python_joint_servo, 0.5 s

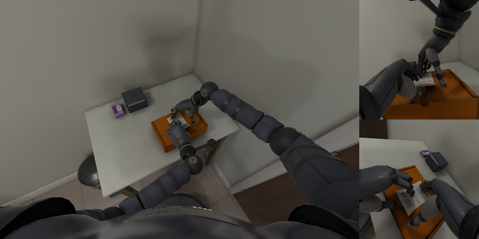R joints 47 18 -62 73 70 -62 -22, 521 -6 104, -22 -1 -98, 41 91 -11, 96, tips 15 -12 123, 21 106 124, 4 105 125, -13 107 122, -27 102 104. L joints 1 -2 -52 86 -76 -74 117, 481 3 109, 71 -4 -70, -56 -64 -53, 23, tips 14 -26 124, 20 -64 126, 4 -64 125, -13 -69 122, -28 -63 109. Torso joints 841. Base. Head 2 57. Camera 117 1 739, 54 2 -84, 3 -100 0
right.servo_j([0.813, 0.320, -1.079, 1.272, 1.218, -1.089, -0.389])
right.gripper.move(0.096)
right.move_thumb(0.015, -0.012, 0.123)
right.move_index(0.021, 0.106, 0.124)
right.move_middle(0.004, 0.105, 0.125)
right.move_ring(-0.013, 0.107, 0.122)
right.move_little(-0.027, 0.102, 0.104)
left.servo_j([0.024, -0.028, -0.912, 1.502, -1.326, -1.285, 2.041])
left.gripper.move(0.023)
left.move_thumb(0.014, -0.026, 0.124)
left.move_index(0.020, -0.064, 0.126)
left.move_middle(0.004, -0.064, 0.125)
left.move_ring(-0.013, -0.069, 0.122)
left.move_little(-0.028, -0.063, 0.109)
torso.move(0.841)
base.move(0.000, 0.000, 0.000)
head.move(0.028, 1.001)

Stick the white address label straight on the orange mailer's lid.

right.servo_j([0.822, 0.294, -1.092, 1.221, 1.219, -1.104, -0.398])
right.move_middle(0.002, 0.116, 0.124)
right.move_little(-0.028, 0.104, 0.102)
left.servo_j([0.036, -0.015, -0.998, 1.515, -1.302, -1.368, 2.055])
left.gripper.move(0.025)
left.move_thumb(0.016, -0.025, 0.125)
left.move_index(0.021, -0.064, 0.125)
left.move_ring(-0.013, -0.065, 0.121)
left.move_little(-0.027, -0.067, 0.109)
